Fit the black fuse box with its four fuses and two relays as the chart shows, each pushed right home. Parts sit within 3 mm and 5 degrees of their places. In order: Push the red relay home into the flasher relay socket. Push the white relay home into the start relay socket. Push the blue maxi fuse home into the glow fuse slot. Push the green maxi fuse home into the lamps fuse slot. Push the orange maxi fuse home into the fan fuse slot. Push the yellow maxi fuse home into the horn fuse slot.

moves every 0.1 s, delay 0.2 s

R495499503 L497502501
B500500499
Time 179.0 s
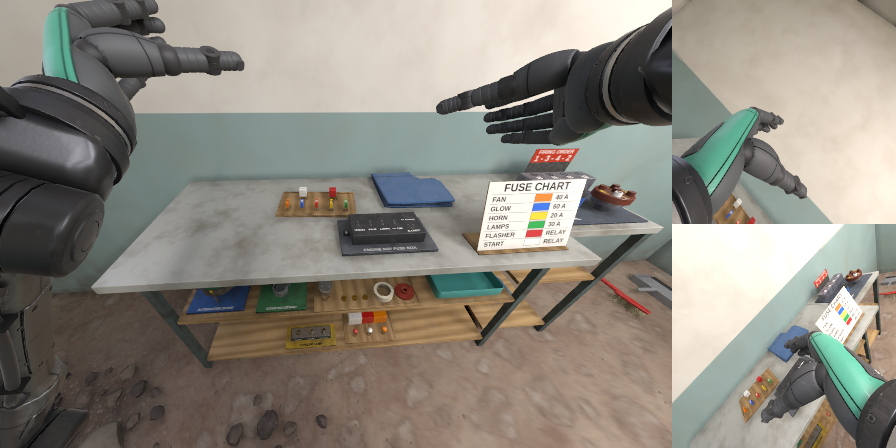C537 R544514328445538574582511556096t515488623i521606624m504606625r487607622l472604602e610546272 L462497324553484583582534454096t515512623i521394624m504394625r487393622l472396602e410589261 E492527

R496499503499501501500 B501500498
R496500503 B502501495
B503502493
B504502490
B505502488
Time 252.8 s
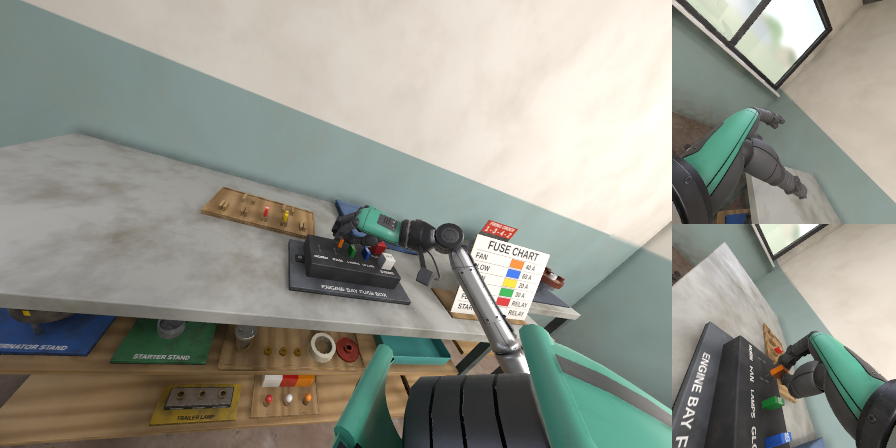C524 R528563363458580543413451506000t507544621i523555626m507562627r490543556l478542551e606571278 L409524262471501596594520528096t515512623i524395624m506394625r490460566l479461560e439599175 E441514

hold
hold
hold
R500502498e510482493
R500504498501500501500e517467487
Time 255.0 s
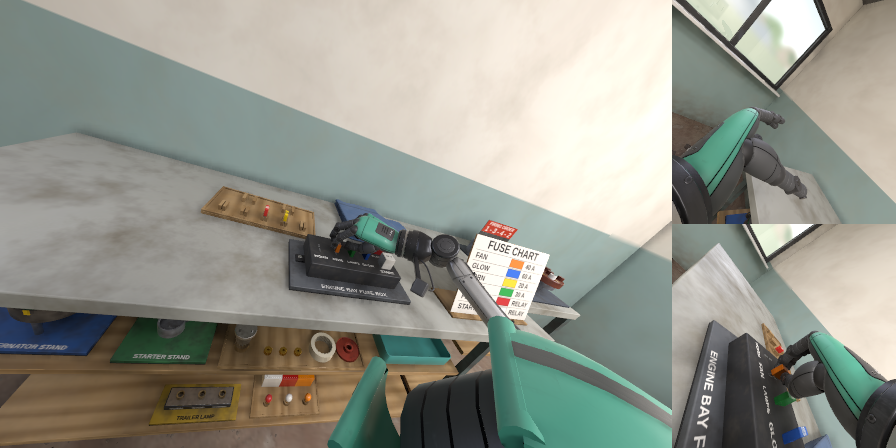C524 R527567363456579544414449506000t507545621i523555626m507563627r490543556l478542551e611562275 L409523262471501596594520528096t515512623i524395624m506394625r490460566l479461560e439599176 E441514

R499511502e501496500
R499512502e501497500
R499501501t514535478i495477488m498472484e500500501
R499500501
hold
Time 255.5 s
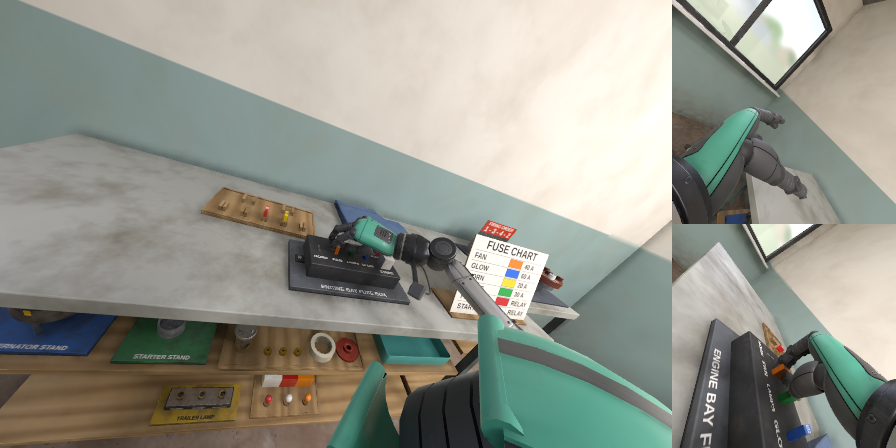C524 R527568363457579544414449506000t507545621i523555626m507563627r490543556l478542551e612560274 L409524262471501596594520528096t515512623i524395624m506394625r490460566l479461560e439599176 E441514

hold
L500500500
hold
hold
R499500501
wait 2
R499500501500499500500
hold
R499499501
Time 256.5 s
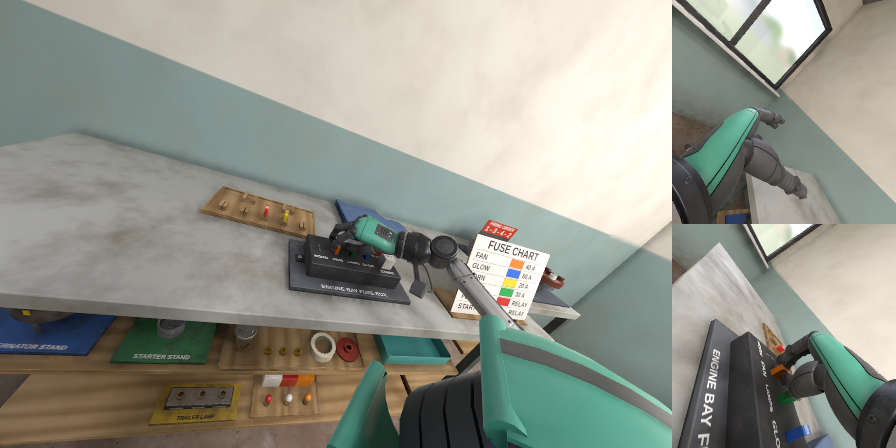C525 R528568363457579543414449506000t507544621i525554625m507563627r490543556l478542551e611560274 L409524262471501596594520528096t515512623i524395624m506394625r490460566l479461560e439599175 E441514

R499498500t510529485i495483492m498479489
R499499500t503511496i498494498m499492497
R499500501t500500499i499501500m501500500
Rt501500500i497503501m502501500
R499499502t501499500i500503500m501502500
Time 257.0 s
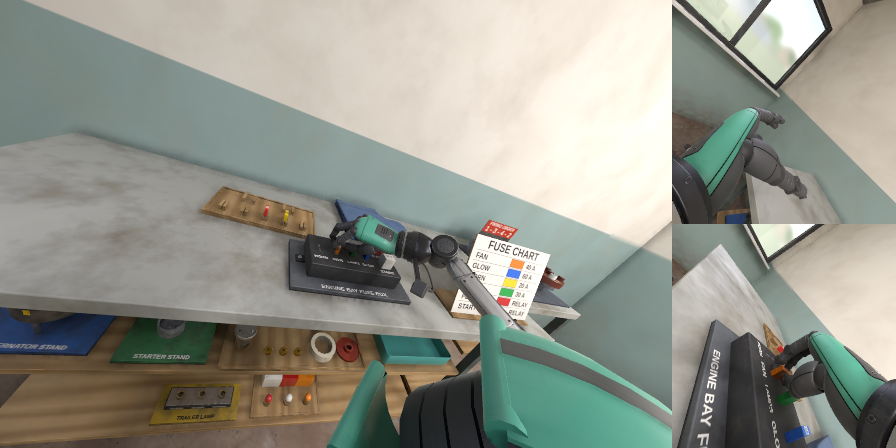C525 R527568363456579543414450506000t506543622i527553625m505563628r490543556l478542551e611560274 L409524262471501596594520528096t515512623i524395624m506394625r490460566l479461560e439599175 E441514

R500496501t501499500i500503500m500503500
R500490501t502495500i500507500m500505499r500499502l500499501
R499479501t505492501i499506500m500502498
R496472503t507493502i498503500m500498498r500498506l501498505
R485475512500499498500t506494502i498503500r500499504l501499504
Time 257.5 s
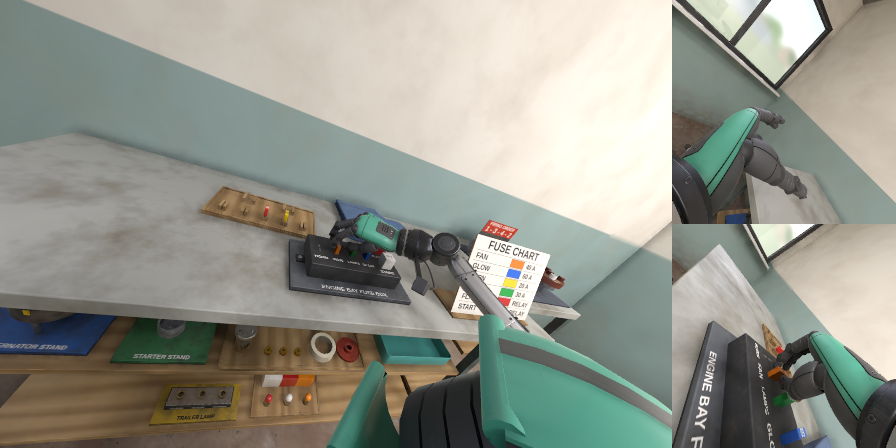C525 R527565363457579543414450506011t508538622i526559625m507567627r490542557l478541551e612559276 L409524262471501596594520528096t515512623i524395624m506394625r490460566l479461560e439599175 E441514

R473483523501498495500i499502500m499497499
R465492530502497491500r500500502l500501503
R461498531502496488500l500500503
R460502531502496486500m500499500r500500502l500500503
R461505531502496485500r500500502
